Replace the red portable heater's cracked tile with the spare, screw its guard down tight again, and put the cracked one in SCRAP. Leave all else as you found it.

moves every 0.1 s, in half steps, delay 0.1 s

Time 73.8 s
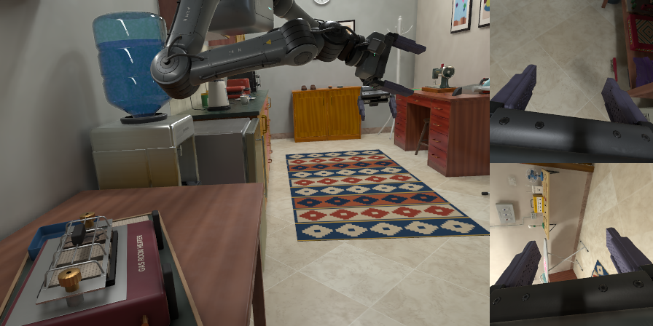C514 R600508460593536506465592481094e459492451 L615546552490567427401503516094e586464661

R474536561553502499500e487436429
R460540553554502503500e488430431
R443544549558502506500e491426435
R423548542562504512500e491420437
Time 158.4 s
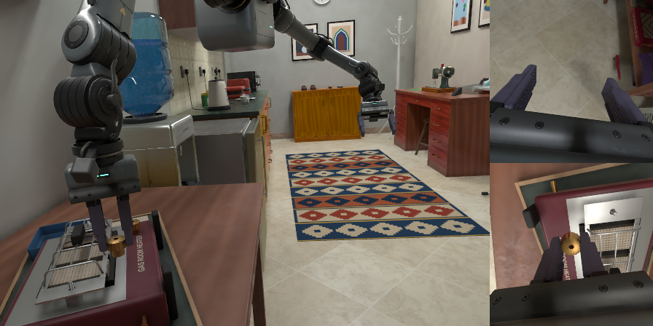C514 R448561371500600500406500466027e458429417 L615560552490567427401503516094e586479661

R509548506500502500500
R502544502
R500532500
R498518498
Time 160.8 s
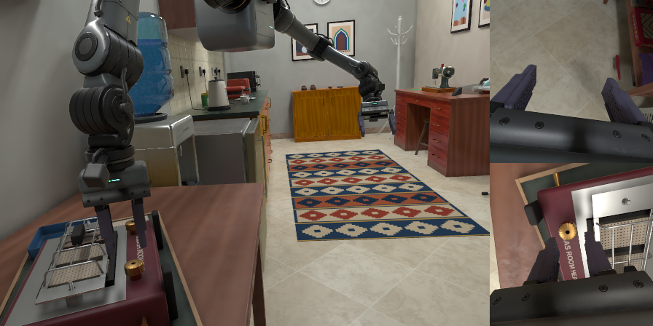C514 R447562374501600496405500468038e457429418 L615560552490567427401503516094e586479661

R435474532476500493500
R433480532476500491500
R437486531478500490500
R443490528480500492500
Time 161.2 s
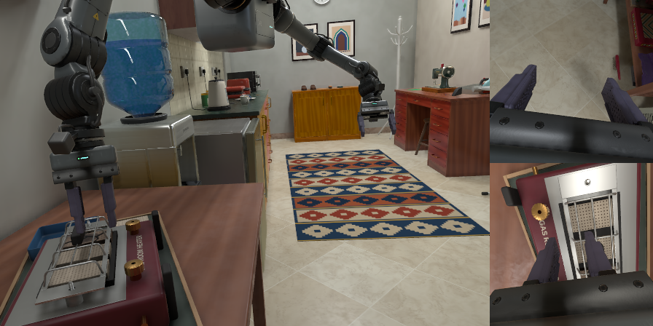C514 R433556381507597479405500468038e453421421 L615560552490567427401503516094e586479661

R452494524482500493500
R465496517487500497500
R480498510491500498500
R491500504
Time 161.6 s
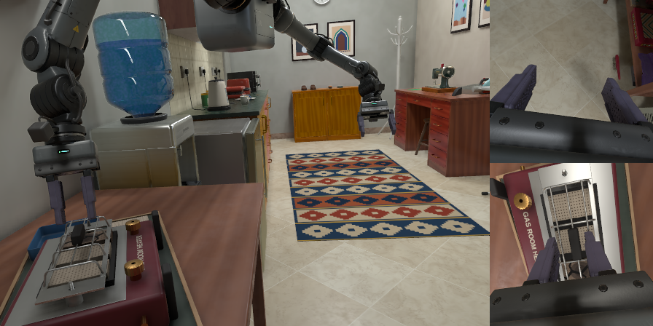C514 R423555385511594467405500468038e451424421 L614560552490567427401503516094e586479661

hold
hold
hold
R500504500e507508494
R500508500e511514492
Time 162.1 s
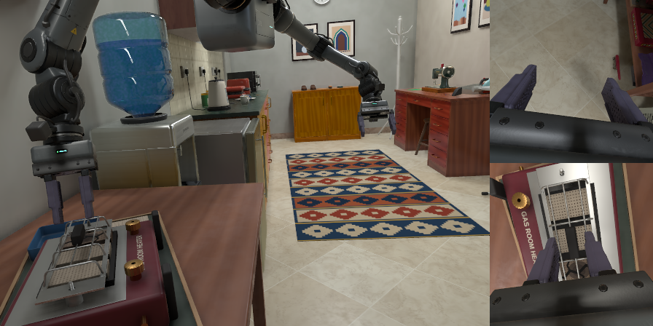C514 R422555386511593466405500468038e451426421 L615560552490567427401503516094e586479661

R500514500e511518492
R502518500e511522492
R502522500e509526492
R500520500e511526492
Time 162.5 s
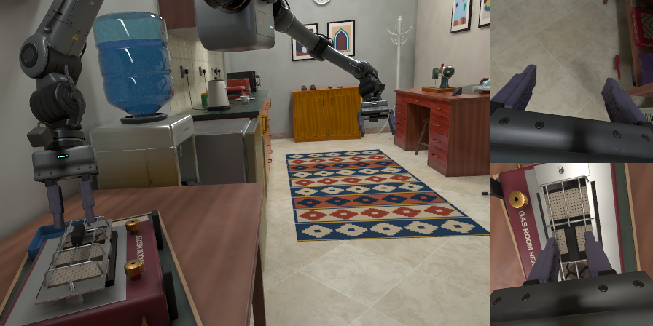C514 R423558386511593466405500468038e453429419 L614561552490567427401503516094e586479661

R500514500
R498510500
hold
hold
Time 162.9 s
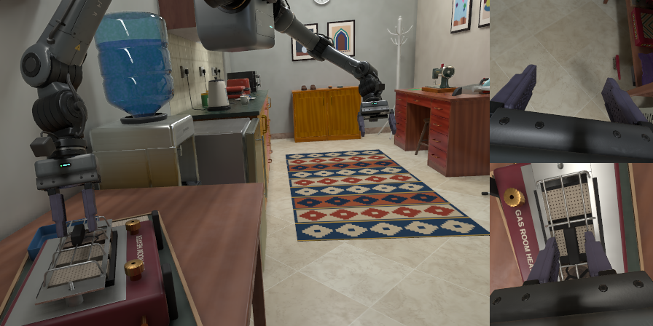C514 R423562386511594466405500468038e454434418 L615560552490567427401503516094e586479661

hold
R500500500500500500462
hold
hold
hold
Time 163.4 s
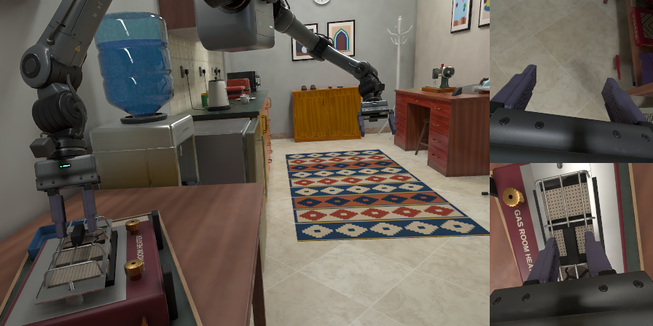C514 R423562386511593466405500468026e454434418 L615560552490567427401503516094e586479661

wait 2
R500498500
R500496500
R500490500e504492499
R500480498e506486499
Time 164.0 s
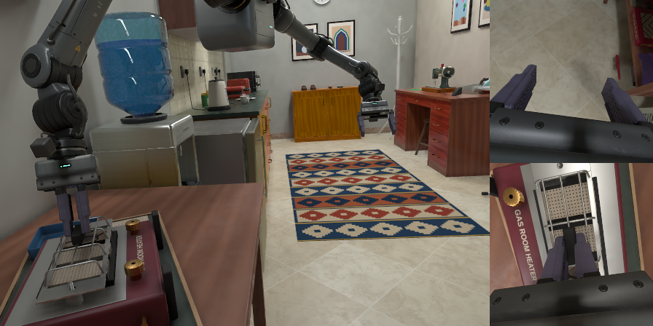C514 R423561386511594466405500468016e454434418 L615560552490567427401503516094e586479661

R503474504e506474501
R511470514
R523472532
R536480554
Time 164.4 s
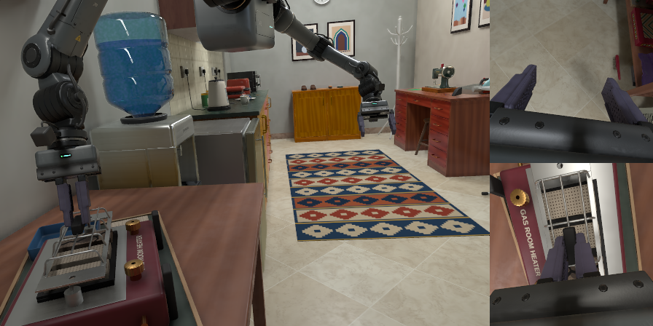C514 R424556388511593466405500468016e455426419 L615560552490567427401503516094e586479661

R550492571
R560500582
R561502587
R561502589
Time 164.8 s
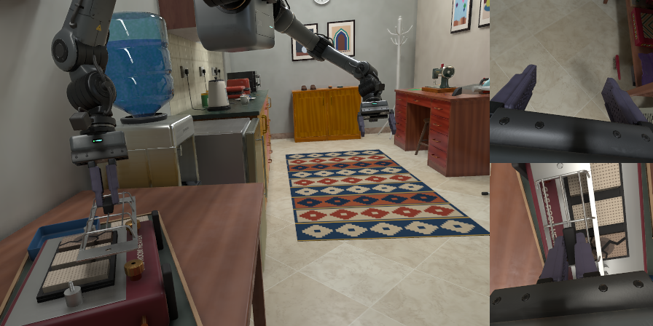C514 R434554402511593466405500468016e456421420 L615560552490567427401503516094e586479661

R561502589
R563502587500500498500
R561504587
R559510586
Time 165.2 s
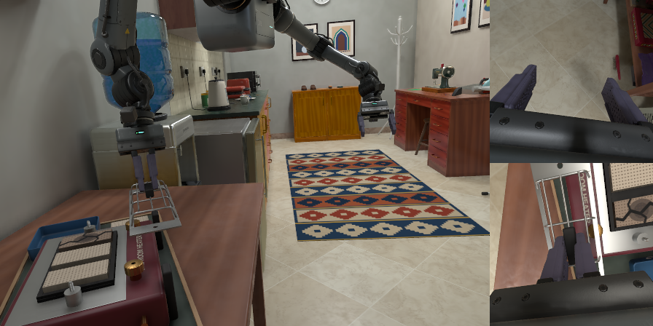C514 R447555422511593466405500468016e456421419 L615560552490567427401503516094e586479661

R555524577
R546546564
R532566548
R521580532
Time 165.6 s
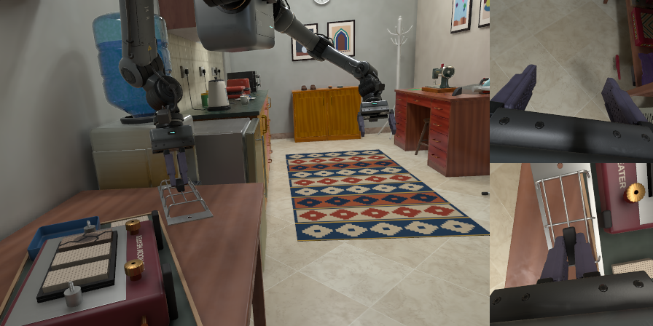C514 R460563440512593466405500468016e457441417 L615560552490567427401503516094e586479661

R514582520
R508574509
R503558504
R500540500
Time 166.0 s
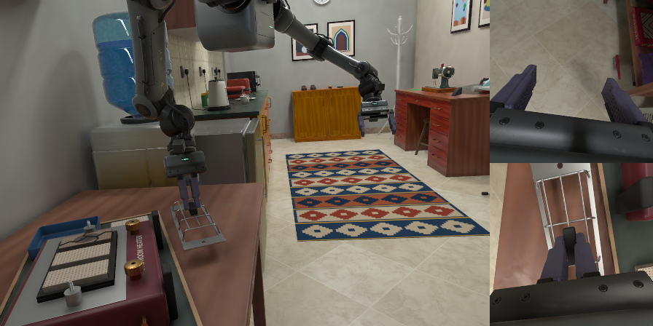C514 R463580444512593466405500468016e460458418 L615560552490567427401503516094e586479661

R500522500
R500510500
R500504498
hold
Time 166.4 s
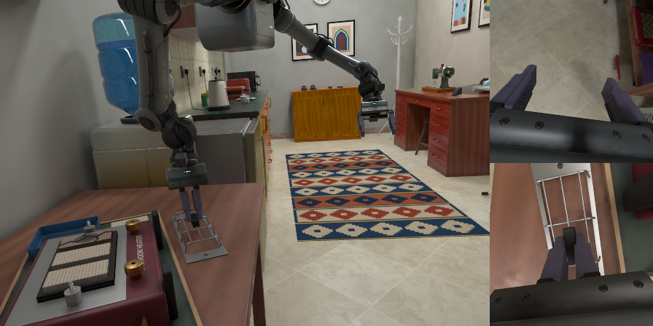C514 R463584444512593466405500468016e460461418 L615560552490567427401503516094e586479661

hold
R498504498500500500537
hold
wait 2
R500502500
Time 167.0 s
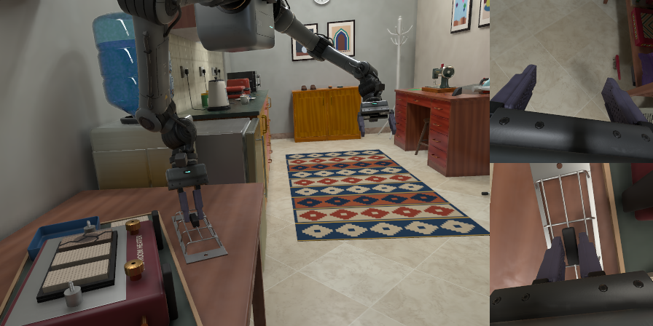C514 R462584444512593466405500468030e460461418 L615561552490567427401503516094e586479661

hold
hold
R500502502500500500500
R500498502
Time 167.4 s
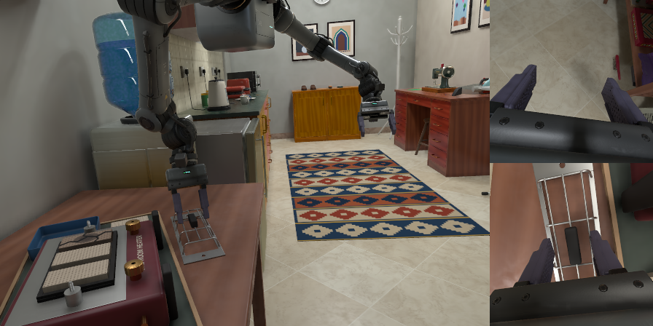C514 R462584444511593466405500468053e460461418 L615560552490567427401503516094e586479661

R500488502
R495470495502504498500
R485454485503514495500
R470446472509528492500
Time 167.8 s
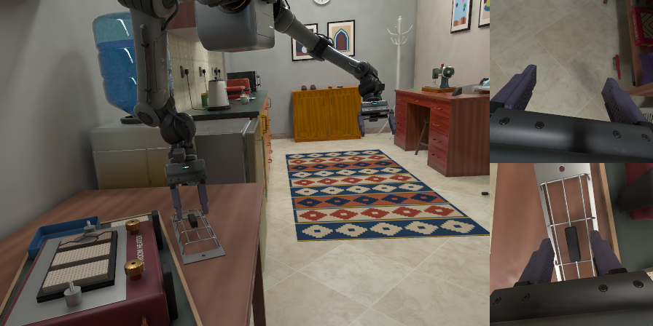C514 R462580443511594466404501471053e460458417 L615560552490567427401503516094e586479661

R455448458516542489500
R442450449518552488500
R438452446518558488500e482394512
R438456446520560490500e483406518
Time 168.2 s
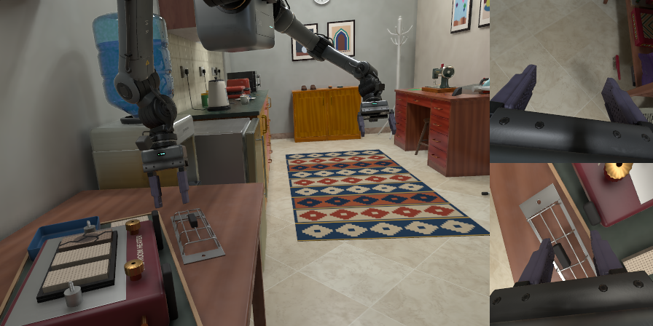C514 R449567432508596475401511511053e456432418 L615560552490567427401503516094e586479661

R437460444518560490500
R437470442517560492500
R437486444517562494500
R438498446518562496500
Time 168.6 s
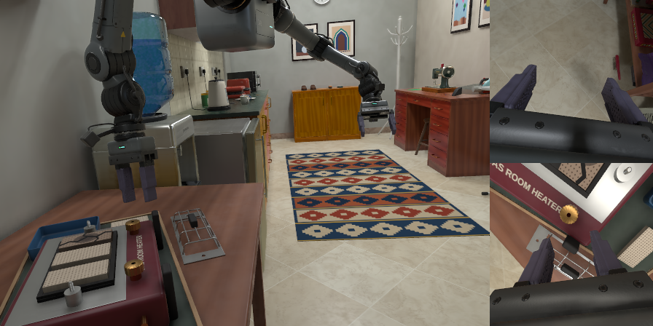C514 R437561421506599484414513550053e455421420 L615560552490567427401503516094e586479661

R437506444516562499500
R438508446516562499500
R440508447515560501500
R450508455511550502500
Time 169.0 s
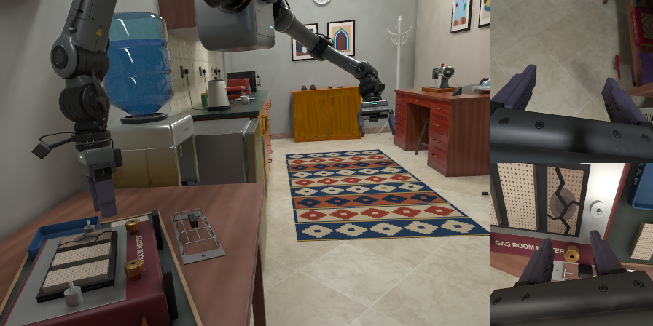C514 R424562408502600495447505585053e454423420 L615560552490567427401503516094e586479661

R466506466507536503500
R480504482504520501500
R493502493502508502500
hold
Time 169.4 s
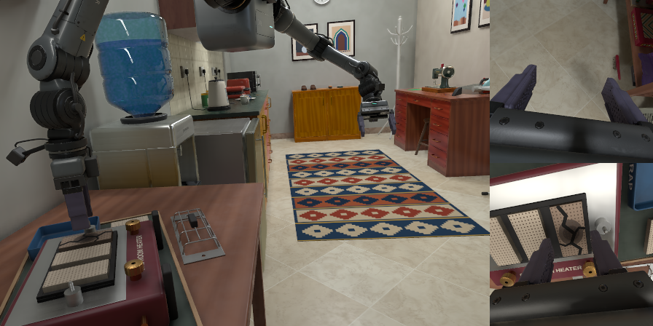C514 R417563402500600500468500595053e453428419 L615560552490567427401503516094e586479661

hold
hold
R500508500
R500518500
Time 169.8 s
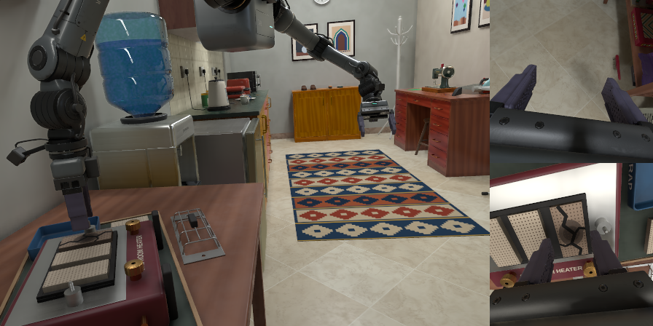C514 R417563402500600500468500595053e453428419 L615560552490567427401503516094e586479661

R502528500
R502534500e514546489
R500532500
R498524502
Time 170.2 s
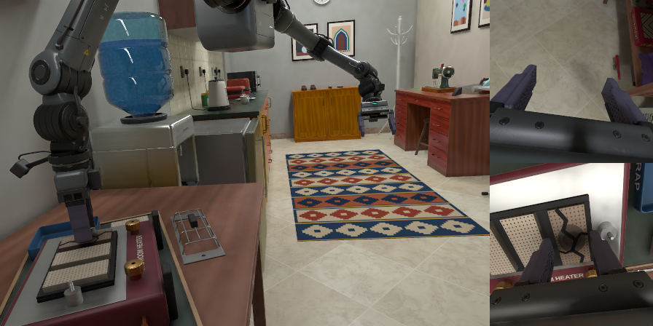C514 R417570402500600500468500595053e456437417 L615560552490567427401503516094e586479661

R500516500
R500510500
hold
hold
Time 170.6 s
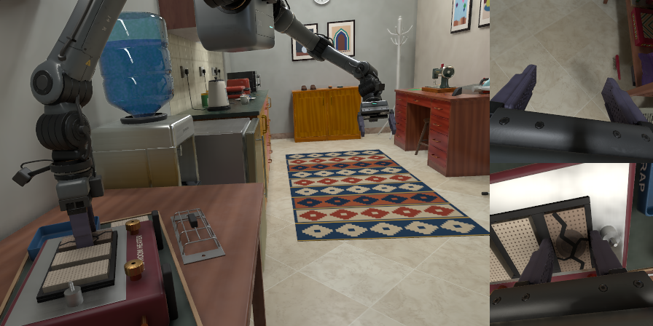C514 R417573402500600500468500595053e456439417 L615560552490567427401503516094e586479661

hold
R500500500500500498495
hold
R500500500500500500500
hold
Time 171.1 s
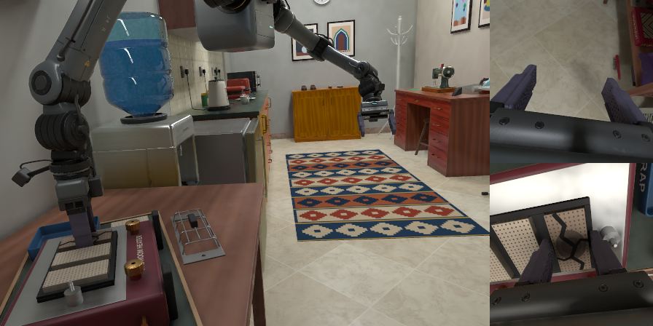C514 R417573402500600500468500595053e456440417 L615560552490567427401503516094e586479661

hold
R500500500500500500495
hold
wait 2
R500496500500500500495
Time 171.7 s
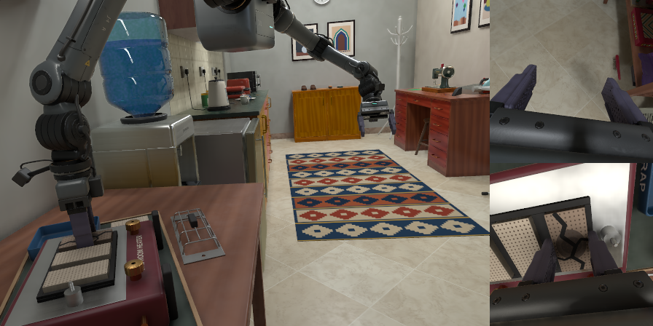C514 R417573402500600500468500595046e456439417 L615560552490567427401503516094e586479661

R500486500
R498474500
R491464508
R483458518
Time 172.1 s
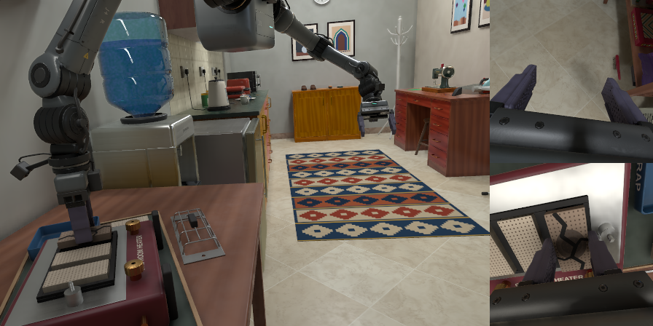C514 R417569402500600500468500595046e456436417 L615560552490567427401503516094e586479661

R469466537e506486499
R453480557e511516494
R441492571e509546492
R435498579e498566498
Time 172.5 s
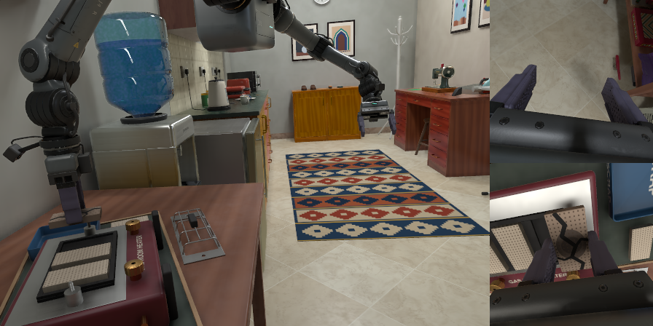C514 R409563412500600500468500595046e456434417 L615561552490567427401503516094e586479661

R431502580
R434506577e472572514
R439518572e466570523
R436536575e452578536
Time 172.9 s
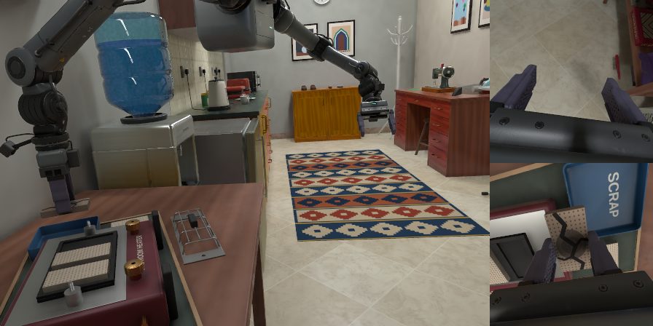C514 R396564427501600500468500595046e455448418 L615560552490567427401503516094e586479661

R449558560e457572540
R470576535
R485578517
R491570508
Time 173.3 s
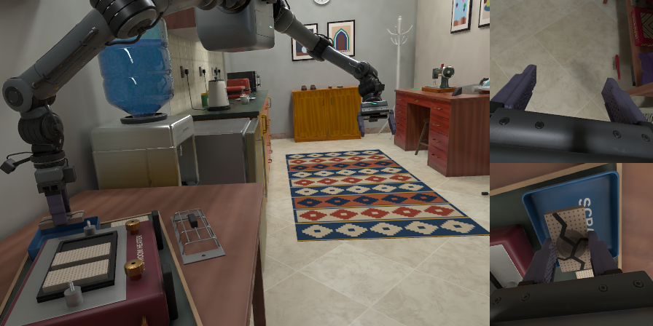C514 R386577439501600500468500595046e445464426 L614561552490567427401503516094e586479661

R496556503
R500538500
R500522498
R500512498
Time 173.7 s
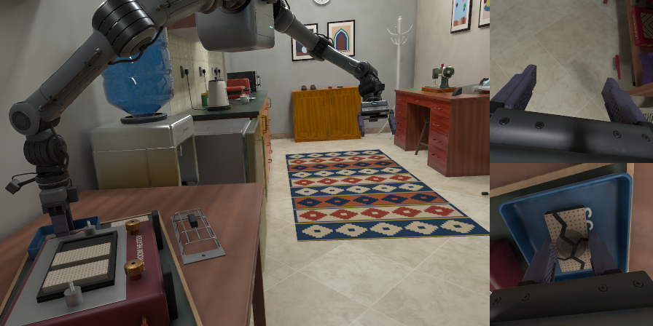C514 R385588439500600500468500595046e442473432 L615560552490567427401503516094e586479661

hold
hold
R502504502
hold
hold
R502504502500500500517
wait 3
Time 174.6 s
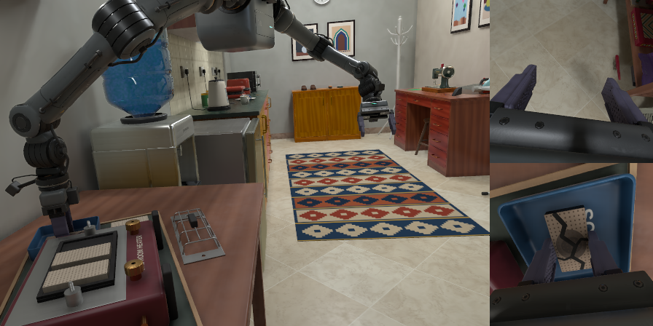C514 R385589439500600500468500595046e442473432 L614561552490567427401503516094e586479661

hold
hold
R498492498
R500482500
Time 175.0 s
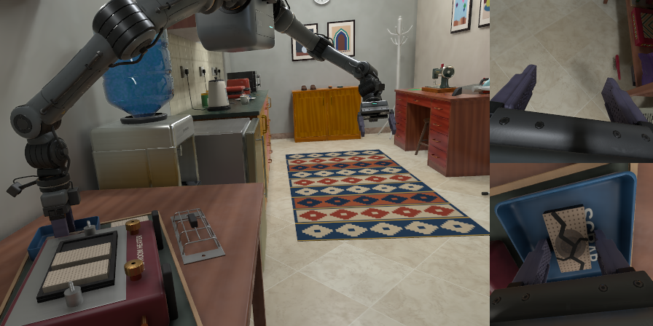C514 R385589439500600500468500595063e442473432 L615560552490567427401503516094e586479661

R504468501
R513454505
R533454514
R560470522500498500500
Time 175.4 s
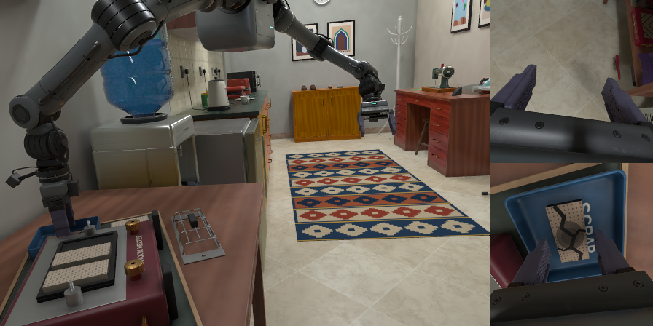C514 R387581440500600500468500595063e445466427 L614560552490567427401503516094e586479661

R578486531500496500500
R589494537500496500500
R591496536500496500500
R589496535502496500500
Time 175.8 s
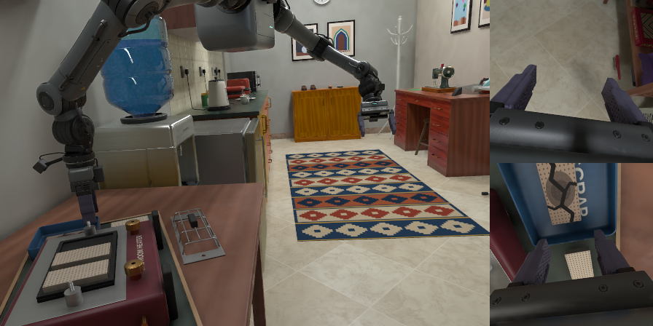C514 R402578446500600499466501594063e451458421 L615560552490567427401503516094e586479661

R571496528
R551498520500498500500
R527500511
R509500504
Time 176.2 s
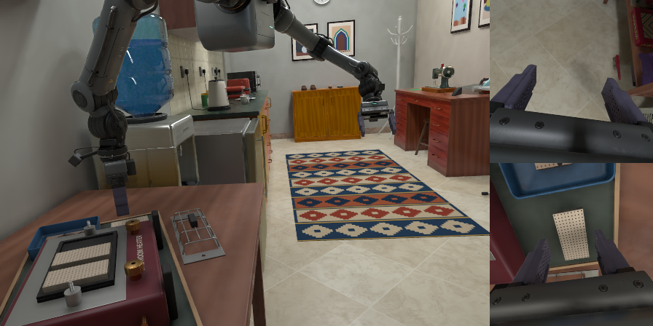C514 R418577453500600499464500593063e455452418 L615560552490567427401503516094e586479661

hold
hold
hold
hold
R500508500
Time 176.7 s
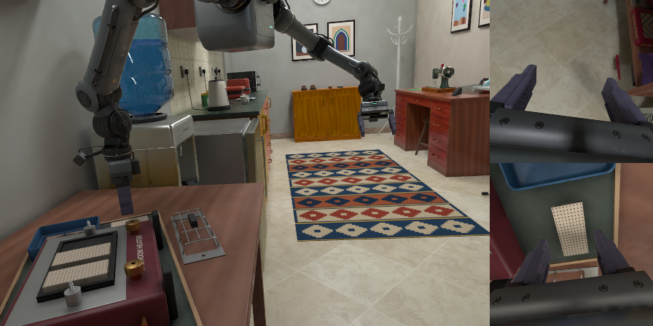C514 R419577453500600499464500593063e455452418 L615560552490567427401503516094e586479661

R500518502
R502530502
R502538500
R502536500
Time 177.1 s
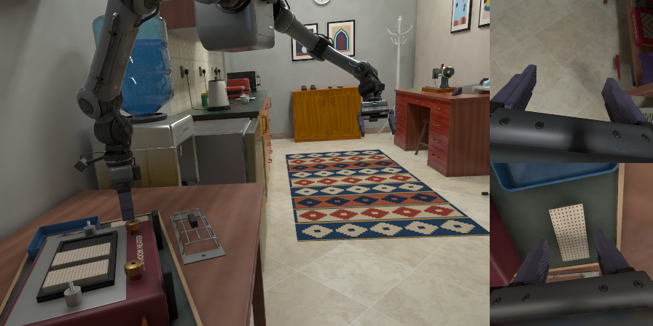C514 R419583454500600500464500593063e454456420 L615560552490567427401503516094e586479661

R502530500
R500520500
R498510500
R500504500
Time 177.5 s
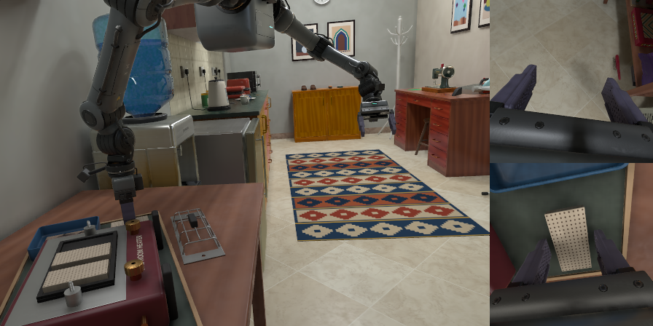C514 R419588453500600500464500593063e453460421 L615560552490567427401503516094e586479661

R500502500
hold
hold
R500498500502500500495
hold
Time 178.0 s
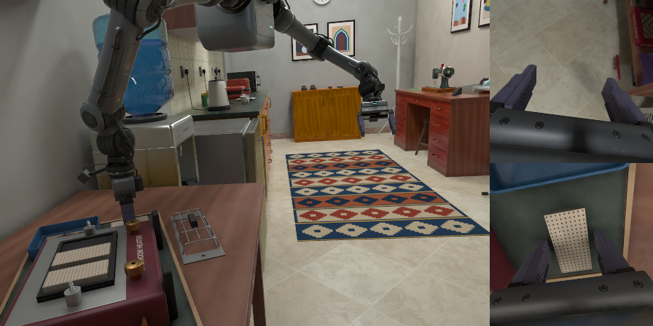C514 R419588454500600500464500593063e453460421 L615560552490567427401503516094e586479661

hold
hold
R500500500500500500495
hold
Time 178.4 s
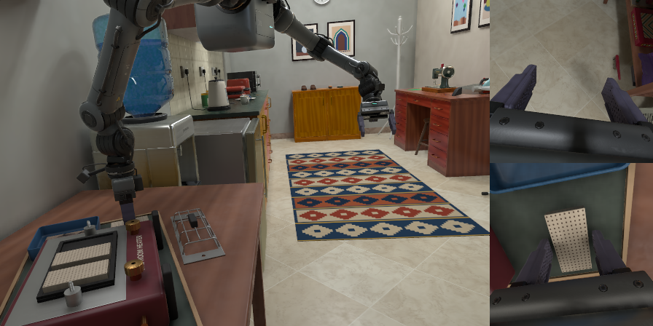C514 R419588453500600500464500593058e453460421 L615560552490567427401503516094e586479661

R500500500500500500495
hold
R500500500500500500495
hold
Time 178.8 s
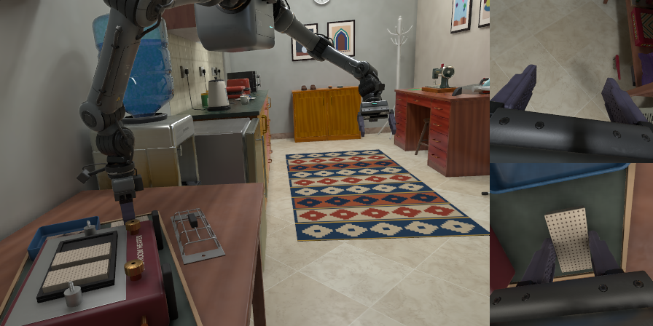C514 R419588453500600500464500593047e453460421 L615560552490567427401503516094e586479661

hold
R500496500
R500488500500500500495
R500468500
R500450498
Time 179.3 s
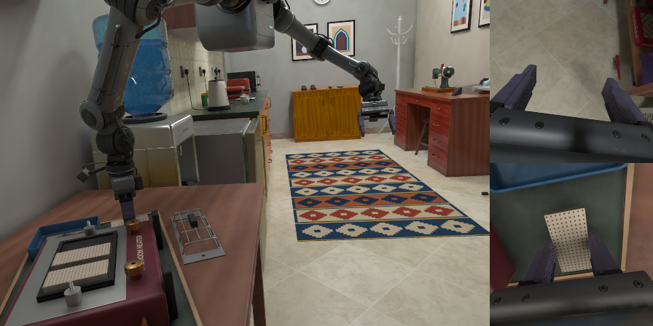C514 R419587454500600500464500593046e453459420 L615560552490567427401503516094e586479661

R498432488
R497420478500502498500
R498424460
R498438441
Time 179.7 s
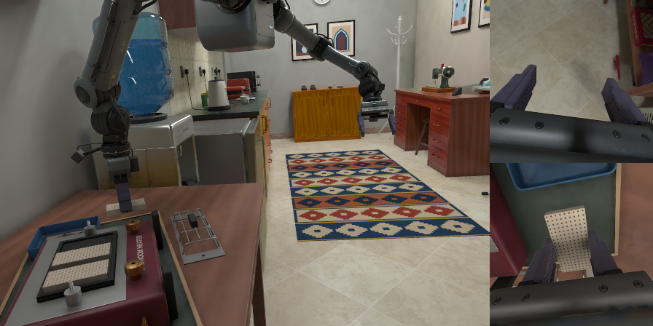C514 R419570450500600500464500593046e457443417 L615560552490567427401503516094e586479661

R497458425500502500500
R494478413e514450497
R494492403500502500500e504464501
R495498399500504500500
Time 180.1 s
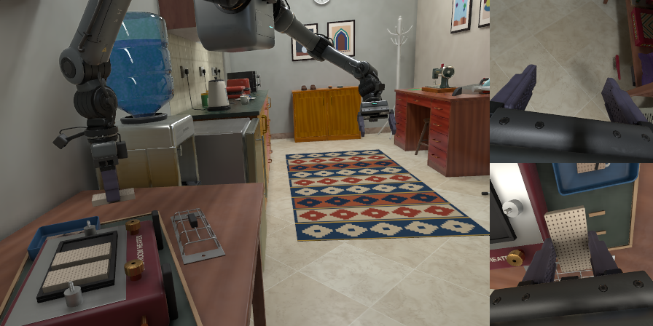C514 R418563433500600500465500594046e460433416 L615560552490567427401503516094e586479661

R495498399
R496500401
R494506413498502500500
R496516429
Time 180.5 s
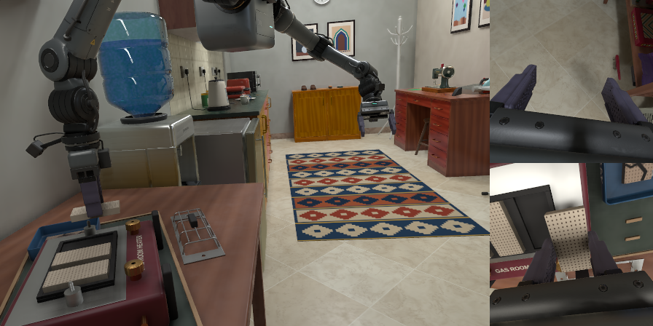C514 R418562413500600500467500594046e461431416 L615560552490567427401503516094e586479661

R499526455500502500500
R501530477
R500526492
R500516498
